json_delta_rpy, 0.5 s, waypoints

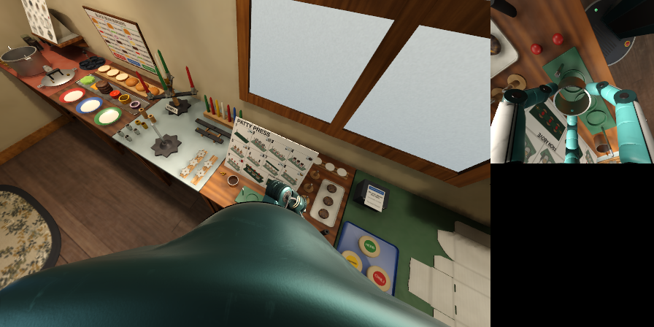R 304 -131 118, -1 0 -100, -14 99 0, 52, tips 0 -35 152, 29 17 152, -30 17 152. Base. Camera 97 12 838, 50 9 -86, 17 -99 0

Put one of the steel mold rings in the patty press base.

{"arm": {"position": {"x": 4.6, "y": 8.9, "z": -42.0}, "rotation": {"roll": 0.3, "pitch": -0.5, "yaw": 2.1}, "grip": 0.26, "thumb": {"thumb_x": 0.0, "thumb_y": 10.3, "thumb_z": -3.2}, "index": {"index_x": -14.5, "index_y": -7.7, "index_z": -5.4}, "middle": {"middle_x": 14.4, "middle_y": -8.1, "middle_z": -5.3}}, "base": {"forward": -0.1, "left": 0.0, "turn_left": 0.0}}
